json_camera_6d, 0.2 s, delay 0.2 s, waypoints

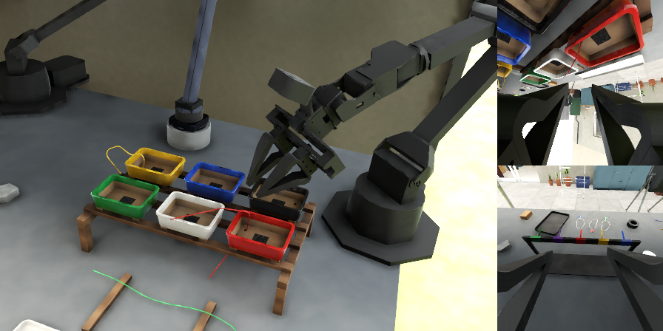R -688 -252 933, -28 87 -41, -96 -25 14, 66. L 12 26 656, -73 68 1, 46 50 -73, 28. Camera 542, 8 -84 -54
{"right": {"position": [-0.688, -0.252, 0.933], "rotation": [-0.019, -0.429, -0.903, -0.959, -0.248, 0.138], "gripper": 0.066}, "left": {"position": [0.012, 0.026, 0.656], "rotation": [0.507, 0.526, 0.683, 0.461, 0.504, -0.731], "gripper": 0.028}}

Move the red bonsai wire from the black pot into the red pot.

{"right": {"position": [-0.688, -0.252, 0.933], "rotation": [-0.015, -0.427, -0.904, -0.958, -0.252, 0.135], "gripper": 0.066}, "left": {"position": [0.013, -0.001, 0.636], "rotation": [0.501, 0.529, 0.685, 0.462, 0.507, -0.728], "gripper": 0.028}}
